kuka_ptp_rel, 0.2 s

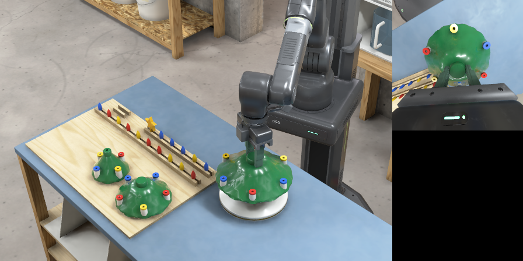R joints -11 33 81 0 66 48, 568 34 151, 0 0 -100, 60 80 0, 39. Torso joints 479. Base. Camera 1756 582 1298, -67 -41 -63, -49 87 -4

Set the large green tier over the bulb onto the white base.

PTP_REL {A1 0.08, A2 1.03, A3 1.06, A4 0.00, A5 -2.10, A6 -0.09}
GRIP(0.3)
